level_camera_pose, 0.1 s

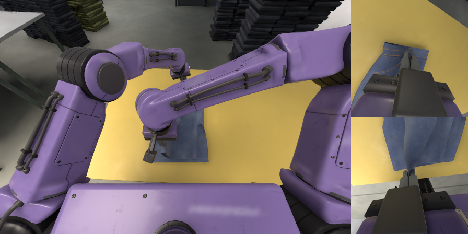R -45 415 154, -1 100 0, 100 1 0, 6. L 51 463 550, 28 86 42, 95 -31 0, 7. Base. Head 0 58. Camera 1343, 0 85 53, 100 0 0
R489604288499600500600501500006 L513616388528586542595469500007 B500500500 E500500

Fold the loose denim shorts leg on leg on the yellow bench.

R488605288500600500600500500007
